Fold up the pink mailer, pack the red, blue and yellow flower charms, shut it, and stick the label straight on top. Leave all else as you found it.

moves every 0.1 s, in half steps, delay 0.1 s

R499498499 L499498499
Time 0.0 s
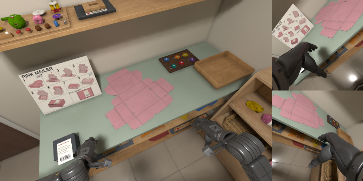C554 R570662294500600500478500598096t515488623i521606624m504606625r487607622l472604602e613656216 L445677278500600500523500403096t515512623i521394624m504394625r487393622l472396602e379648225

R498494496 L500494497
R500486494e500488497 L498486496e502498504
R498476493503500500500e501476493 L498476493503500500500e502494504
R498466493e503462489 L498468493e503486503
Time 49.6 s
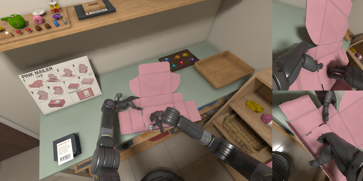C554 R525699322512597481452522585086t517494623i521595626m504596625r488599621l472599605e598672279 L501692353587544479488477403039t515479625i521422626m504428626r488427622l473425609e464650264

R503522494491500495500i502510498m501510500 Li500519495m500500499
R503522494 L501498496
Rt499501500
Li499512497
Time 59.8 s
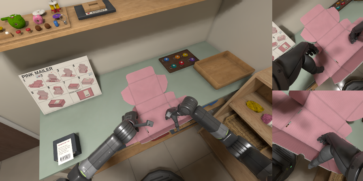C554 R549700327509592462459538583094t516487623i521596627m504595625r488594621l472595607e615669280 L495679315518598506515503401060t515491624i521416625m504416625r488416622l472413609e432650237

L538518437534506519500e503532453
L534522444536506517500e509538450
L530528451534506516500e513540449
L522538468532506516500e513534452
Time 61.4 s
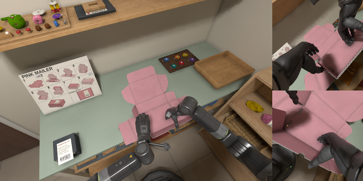C554 R549700327509592462459538583093t517488623i521597627m504595625r488594621l472595607e615669280 L511687321499589546501547411060t513491625i521416625m504416625r488415622l472413609e445663236

Rt498511503i500498501m500499501 L483458459e471484487
Rt498508502i500499500m500500501 L438448447t502500500e435468461
Rt498506502i500501500 L422450448t502500500e426460450
Rt498505501i500502499m500501500 L444468469t500501500e448468462
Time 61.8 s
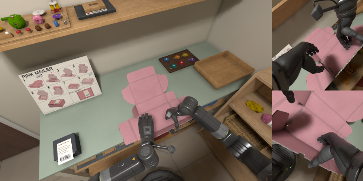C554 R549700327508592462459538583093t517488623i521596627m504595625r488594621l472595607e615669280 L509680314499588547501547412059t515490625i521416625m504416625r488415622l472413609e439660233

Rt498503501 L477486489
Rt498510502i500500499m500499500
Rt498516504i500498500m500498501
Rt498518504i500498500m500498501
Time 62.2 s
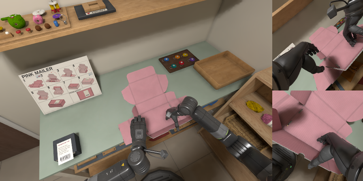C554 R549700327509592462459538583091t517488623i521593628m504595624r488594621l472595607e615669280 L502676310500588547501547412059t515491625i521416625m504416625r488415622l472413609e433656229

hold
Rt498510503i500505499m500500501
Rt498505501i500508498
Rt499502501i500509498m500502501
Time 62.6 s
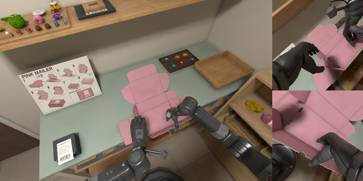C554 R549700326509592462459538583083t517493625i521588629m504593625r488594621l472595607e615669280 L502676310499588547501547412059t515491625i521416625m504416625r488415622l472413609e433656229

Rt499500500i500508498m500503501
Rt499501500i500508498m500504500 Le516526483
Rt498505501m500503500 Le534552464
Rt498509503i500503499 Le548566455
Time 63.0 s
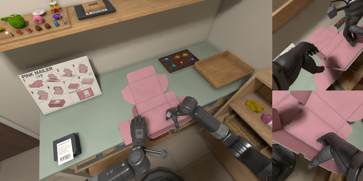C554 R549700327509592462459538583091t517487623i520593628m504593625r488594621l472595607e615669280 L501676311499588547501547412059t515491625i521416625m504416625r488415622l472413609e434658228

Rt499510503m500502501 Le555566453
Rt499507502i501504499 Le564564453
Rt499512503i501502499m500501501 Le571558454
Le578556455
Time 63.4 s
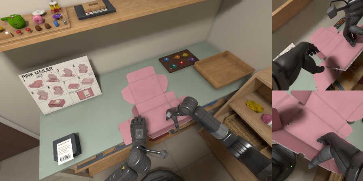C554 R549700326509592462459538583091t517488623i520592628m504594625r488594621l472595607e615669280 L502676310500589546501546411059t515491625i521416625m504416625r488415622l472413609e444671218

Rt499511503i500502499 Le585552457
Rt498507502i500505498 Le592546461
Rt498505501i500507498m500502500 Le598540463
Rt499507502i500506498 Le595530469
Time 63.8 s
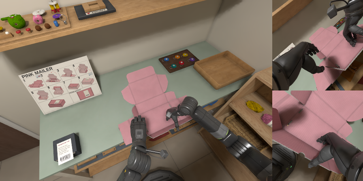C554 R549700326509592462459538583089t517489623i521591628m504594625r488594621l472595607e615669280 L502676310500589547501547411059t515491625i521416625m504416625r488415622l472413609e461681210

Rt499509503i500504499m500501501
Rt499507502i500505499m500502501 Le527506492
Rt498511503i500503499m500501501
Rt498514503i500501499m500500501
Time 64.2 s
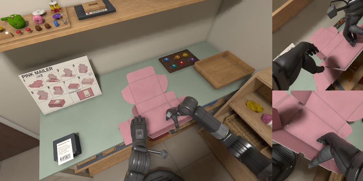C554 R549700326509592462459538583090t517488623i521593628m504594625r488594621l472595607e615669280 L502676310499588547501547412059t515491625i521416625m504416625r488415622l472413609e474685206

Rt499512503
Rt499510503i500501500
Rt499505501m500501500
Rt499503501i500504499m500502500 L499502501
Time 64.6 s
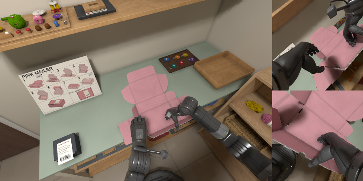C554 R549700326509592462459538583089t517490624i521594627m504594625r488594621l472595607e615669280 L502676310499588547501547412059t515491625i521416625m504416625r488415622l472413609e474685205

R500504500t498503501i500505499m500503500 L490512488513502501500
R500496500t498503501 L481524468527506503500
R500490500t498503501i500504499 L475530451535510503500
R499486499 L473530447537512505500
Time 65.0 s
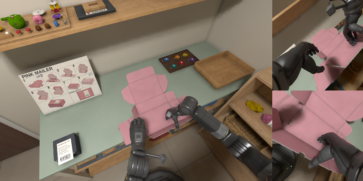C554 R549699326509592461459539583093t516489623i521598627m504595625r488594621l472595607e615669280 L500678308499584554499554416059t515491625i521416625m504416625r488415622l472413609e472685196

R499488501t500502501i500502499m500504500r500507500l500506497 L473530447538512506500
R499492504500502500500m500504500 L473530447538510506500
R499498507500504500500 L475532448538510503500
R499500510500504500500r500502500 L475534451537510505500
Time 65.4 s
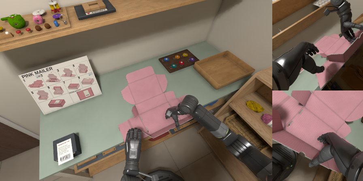C554 R549697327509592461460539583093t515492624i521600626m504600625r488600621l472598606e614668281 L495683298502567574490574433060t515491625i521416625m504416625r488415622l472413609e470679172

R499506510 L487550455527508503500
R499510507500502500500 L506566462516504501500
R500516503 L520578473506502500500
R500518500t500503501 L526582481
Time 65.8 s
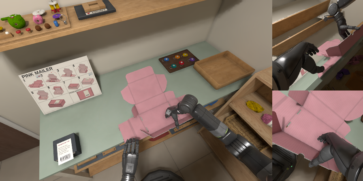C554 R549698328508592461461539584095t515491624i521600625m504600625r488602621l472599605e614668282 L492692289505551586486585450060t515491625i521416625m504416625r488415622l472413609e483676160

R500516500 L520558491
Rt500505501m500502500 L508526497500500500500
Rt500507502
Rt500508502m499503501
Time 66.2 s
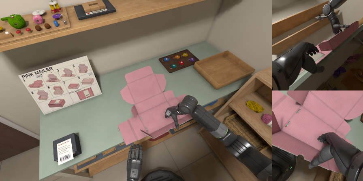C554 R549699329507592462461537584096t515488623i521600625m504599625r488602621l472599605e614669281 L496704286505550586485586451060t515491625i521416625m504416625r488415622l472413609e491677160

Rt500509502m499504501
Rt500510502m499505501
Rt500511502
Rt500511502m500505501
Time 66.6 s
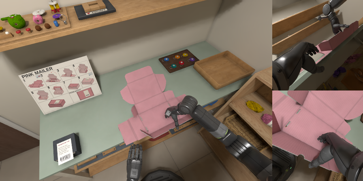C554 R549699328507592463461537584095t515489623i521600625m504599625r488602621l472599605e614669281 L496704286505550586485586451060t515491625i521416625m504416625r488415622l472413609e491677160

Rm500506501
R500500503500500500500t500511503
Rm500506501
hold
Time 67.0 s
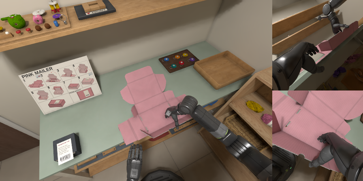C554 R549699328507593463461537585093t515492624i521600625m504600626r488602621l472600605e614669281 L496704286505550586485586451060t515491625i521416625m504416625r488415622l472413609e491677160

Rm500501500
hold
R499510501496500499500t500506501m500500499
R499518499494500497500 L499500501
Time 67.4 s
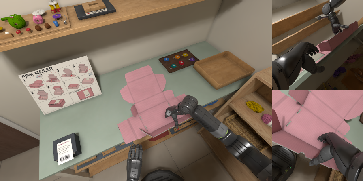C554 R549699329507593463461537585092t515495625i521600625m504603626r488602621l472600605e614669281 L496704286505550586485586451060t515491625i521416625m504416625r488415622l472413609e491677160

R499522499494502497500t500506501m500499500 L496500502
Rt500506501
hold
Rm500500502
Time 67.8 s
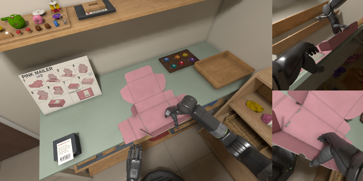C554 R548699329507593463462537585094t514492624i521600625m504601624r488602621l472600605e613669281 L496704285505550586485586451060t515491625i521416625m504416625r488415622l472413609e491677160

hold
Rt501508502 L500500503
hold
R500500503500500500500
Rt502509502
hold
Rt501504501
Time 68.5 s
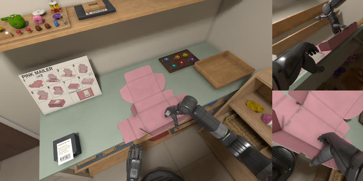C554 R548699329507593464462535585090t515496625i521600625m504601626r488602621l472600605e614669281 L496704286505551586485586451060t515491625i521416625m504416625r488415622l472413609e491677160

hold
R499506499497500500500t500502501
R501512496493500499500t500501501m500499500
R503516491491500497500t500501500
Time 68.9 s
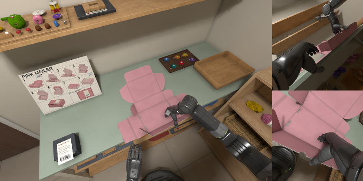C554 R548699329507593463462536585091t515495625i521600625m504602625r488602621l472600605e614669281 L496704286505550586485586451060t515491625i521416625m504416625r488415622l472413609e491676160

R503518491
Rt501500500
Rm501498501
Rt501499500m501498501
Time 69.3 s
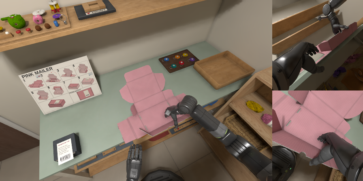C554 R548699329507593464462536585091t516495625i521600625m504602624r488602621l472600605e614669281 L496704286505551586485586451060t515491625i521416625m504416625r488415622l472413609e491676160

Rt500498500i500501500r500501500
R503506491493498499500t500493498i500505499m501504502r500505500l500505497
R500494489497498500500t500493498 L499500501
R491494475507498504500i500503499m501504502
R479500458517496508500t500498500m501503501r500501500
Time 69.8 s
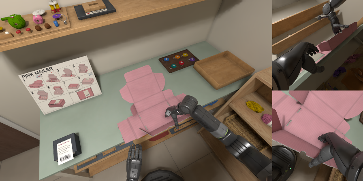C554 R548699328507593464462536585096t516489624i521605624m504605625r487606621l473601604e614669281 L496704286505551586485586451060t515491625i521416625m504416625r488415622l472413609e491677160

R474504446519496509500m500501500
R473504444516496509500m499499499
R479504450509498505500
R486504457t499500500
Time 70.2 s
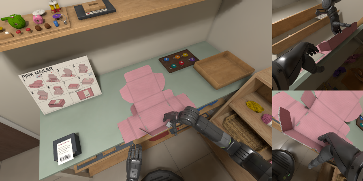C554 R543700318502597476457522588096t516488623i521603625m504606626r487607621l473602603e618674271 L496704285505550586485586451060t515491625i521416625m504416625r488415622l472413609e491676160

R496504463
R506502470
R511500474500498500500l499502499
R515500476i501503499
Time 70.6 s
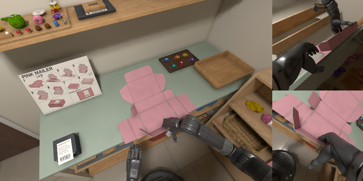C554 R542700311501597477457521588096t515487623i521604625m504606625r487607621l473602603e619675269 L496704286505551586485586451060t515491625i521416625m504416625r488415622l472413609e491676160

R511500483
R504498493i501503499
Ri500501499
hold
